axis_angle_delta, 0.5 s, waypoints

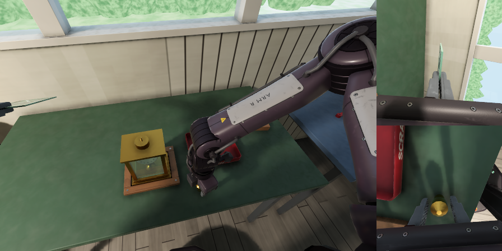R 360 -85 20, 0 0 -100, -93 -36 0, 42. L 497 393 331, 88 7 -47, 47 3 88, 2. Base. Head -8 48. Camera 133 -9 602, 67 -10 -74, -14 -99 0

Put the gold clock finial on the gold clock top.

right position: 0.1 0.0 0.5; rotation: -0.99 -0.09 0.08 0.4; gripper: 0.0
left position: 0.0 -0.1 0.1; rotation: 0.22 -0.98 -0.02 0.1; gripper: 0.3
base: 0.0 0.0 0.0
head: 0.1 0.0
